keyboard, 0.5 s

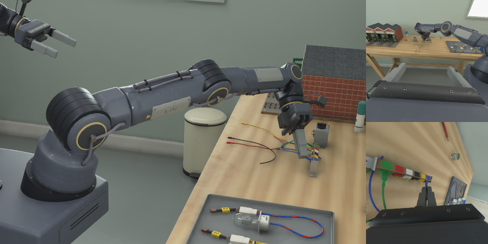R 333 594 1371, 14 71 -69, 18 -70 -69, 2. L -327 382 1579, 91 34 -23, -26 3 -97, 110. Camera 1504, 1 35 94, 100 -3 0

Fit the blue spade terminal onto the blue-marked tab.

R> a8 r5 w5 j1 x2 L> d2 s1
